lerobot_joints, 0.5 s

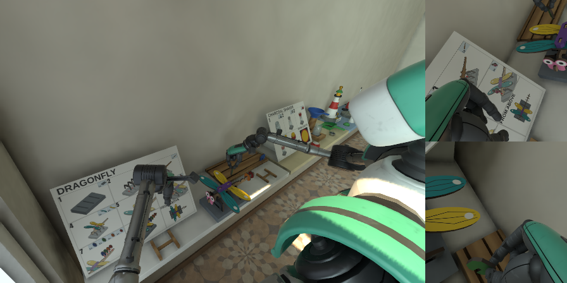R joints 44 39 -45 93 50 -61 6, 562 -151 903, 1 1 -100, 86 51 2, 0, tips 15 37 124, 16 53 125, 7 44 64, -10 41 57, -22 41 52. L joints 41 63 -36 112 71 -65 0, 487 230 992, 0 0 -100, -81 59 0, 6, tips 15 -32 124, 15 -62 126, 6 -44 74, -10 -40 66, -21 -39 60. Torso joints 312. Base. Camera 54 424 1498, 65 -56 -51, -63 -77 4
{"right_j1.pos": 43.8, "right_j2.pos": 39.4, "right_j3.pos": -44.8, "right_j4.pos": 93.0, "right_j5.pos": 50.3, "right_j6.pos": -60.8, "right_j7.pos": 5.9, "right_grip.pos": 0, "right_thumb_x.pos": 14.9, "right_thumb_y.pos": 37.3, "right_thumb_z.pos": 123.7, "right_index_x.pos": 16.4, "right_index_y.pos": 53.3, "right_index_z.pos": 125.0, "right_middle_x.pos": 6.7, "right_middle_y.pos": 44.0, "right_middle_z.pos": 63.9, "right_ring_x.pos": -9.8, "right_ring_y.pos": 41.1, "right_ring_z.pos": 57.2, "right_little_x.pos": -21.7, "right_little_y.pos": 41.0, "right_little_z.pos": 51.7, "left_j1.pos": 40.6, "left_j2.pos": 63.2, "left_j3.pos": -36.0, "left_j4.pos": 112.3, "left_j5.pos": 71.5, "left_j6.pos": -64.8, "left_j7.pos": 0.3, "left_grip.pos": 6, "left_thumb_x.pos": 15.1, "left_thumb_y.pos": -32.0, "left_thumb_z.pos": 124.1, "left_index_x.pos": 15.4, "left_index_y.pos": -61.5, "left_index_z.pos": 125.6, "left_middle_x.pos": 6.3, "left_middle_y.pos": -43.7, "left_middle_z.pos": 74.1, "left_ring_x.pos": -9.8, "left_ring_y.pos": -40.2, "left_ring_z.pos": 65.8, "left_little_x.pos": -21.5, "left_little_y.pos": -39.4, "left_little_z.pos": 59.5, "t1.pos": 311.8, "forward.pos": 0.0, "left.pos": 0.0, "turn_left.pos": 0.0}

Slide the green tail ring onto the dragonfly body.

{"right_j1.pos": 45.1, "right_j2.pos": 42.9, "right_j3.pos": -43.2, "right_j4.pos": 92.8, "right_j5.pos": 71.1, "right_j6.pos": -63.2, "right_j7.pos": -22.1, "right_grip.pos": 0, "right_thumb_x.pos": 16.9, "right_thumb_y.pos": 48.3, "right_thumb_z.pos": 120.5, "right_index_x.pos": 18.5, "right_index_y.pos": 43.0, "right_index_z.pos": 121.2, "right_middle_x.pos": 6.7, "right_middle_y.pos": 45.0, "right_middle_z.pos": 62.9, "right_ring_x.pos": -10.8, "right_ring_y.pos": 42.8, "right_ring_z.pos": 55.4, "right_little_x.pos": -21.7, "right_little_y.pos": 42.0, "right_little_z.pos": 50.7, "left_j1.pos": 40.6, "left_j2.pos": 63.2, "left_j3.pos": -36.0, "left_j4.pos": 112.3, "left_j5.pos": 71.5, "left_j6.pos": -64.8, "left_j7.pos": 0.3, "left_grip.pos": 6, "left_thumb_x.pos": 15.3, "left_thumb_y.pos": -32.0, "left_thumb_z.pos": 124.1, "left_index_x.pos": 15.2, "left_index_y.pos": -61.9, "left_index_z.pos": 125.3, "left_middle_x.pos": 6.2, "left_middle_y.pos": -43.4, "left_middle_z.pos": 74.3, "left_ring_x.pos": -9.9, "left_ring_y.pos": -40.2, "left_ring_z.pos": 65.9, "left_little_x.pos": -21.1, "left_little_y.pos": -39.0, "left_little_z.pos": 60.0, "t1.pos": 311.7, "forward.pos": 0.0, "left.pos": 0.0, "turn_left.pos": 0.0}
